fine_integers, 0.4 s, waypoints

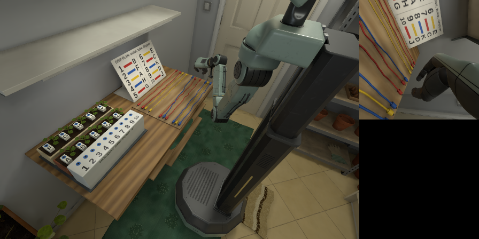R 439 -478 928, 12 -57 -81, 99 3 12, 14, tips 20 30 149, 21 75 150, 8 53 89, -13 48 80. Base. Camera 73 675 1613, 27 -64 -72, -88 -47 9
43892,-47819,92756,18318,18233,-4492,1418,1967,3038,14877,2118,7480,15040,790,5252,8931,-1348,4844,7974,0,0,0

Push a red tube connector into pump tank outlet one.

44290,-50930,91069,18328,17725,-5251,312,1946,4013,14877,2105,6794,15045,765,5194,8945,-1354,4863,8034,-3,0,-2
